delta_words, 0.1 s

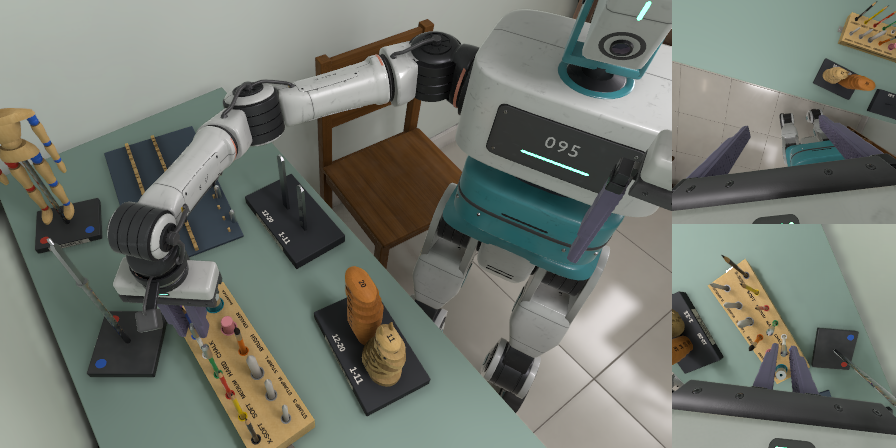R -226 737 353, 0 100 1, -100 0 7, 21. L 330 466 283, 0 100 0, -86 0 51, 128. Base. Camera 884, 0 80 60, 100 0 0

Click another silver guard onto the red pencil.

R left 1 up 26 away 13 cw 2 L right 0 B500500500
